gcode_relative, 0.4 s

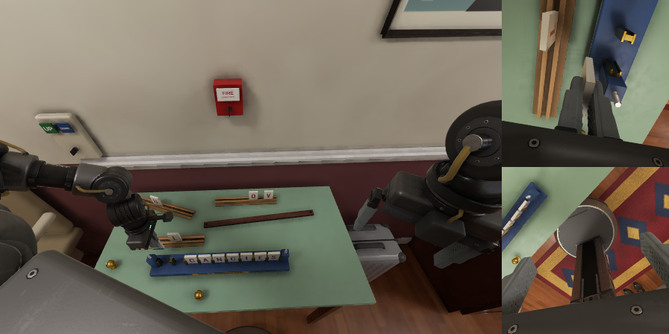R 363 -151 469, 0 0 -100, -18 -98 0, 110. L 303 441 124, 0 0 -100, -92 -38 0, 7. Head 20 45. Camera 146 28 788, 66 24 -71, 34 -94 0

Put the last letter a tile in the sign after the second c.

T1 G91 G1 X0.0 Y0.1 Z0.0
T2 G91 G1 X-6.6 Y-67.9 Z8.2 A0.0 B0.0 C0.0 S0.2
